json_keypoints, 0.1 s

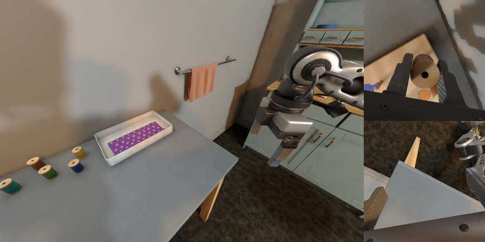R 330 -275 162, 0 0 -100, -97 23 0, 108. L 202 826 83, 3 28 -96, 100 -7 1, 32. Base. Camera 126 -12 423, 79 -11 -60, -14 -99 0
{"right": {"points": [330.6, -274.8, 282.2, 392.4, -289.2, 162.0, 267.9, -260.4, 162.5]}, "left": {"points": [198.5, 792.4, 198.3, 227.9, 823.8, 83.3, 176.0, 827.3, 82.8]}, "base": [0.0, 0.0, 0.000]}

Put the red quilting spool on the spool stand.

{"left": {"points": [199.3, 791.9, 194.2, 226.8, 823.5, 79.2, 178.6, 826.7, 78.6]}}
